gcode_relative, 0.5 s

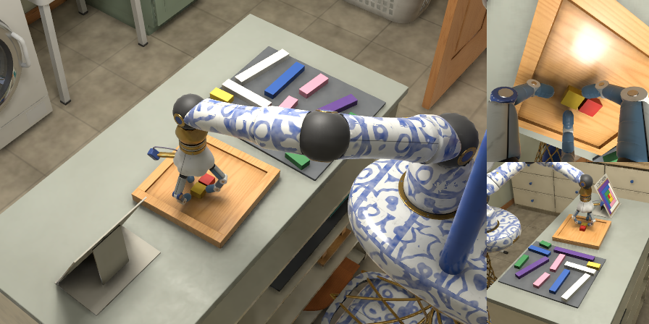R 510 301 38, -1 3 -100, 6 -100 -4, 45, tips 0 -31 133, 27 16 133, -26 15 132. Base. Camera -225 1037 1315, 41 -51 -75, -79 -62 -1

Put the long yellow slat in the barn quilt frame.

G91 G1 X0.1 Y-15.6 Z12.3 A-11.5 B-0.8 C1.6 S46.2
M100 (middle) -1.1 -0.3 0.4
